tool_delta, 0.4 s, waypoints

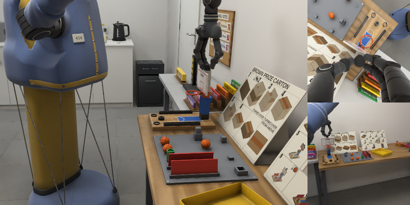R 242 262 1375, 1 100 -2, -62 2 79, 24, tips 0 -24 177, 15 23 178, -15 23 178. Base. Camera 534, 1 31 95, 100 -2 0

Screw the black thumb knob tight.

R500500501500500538485t500504499i500500500m500496499 B500500500
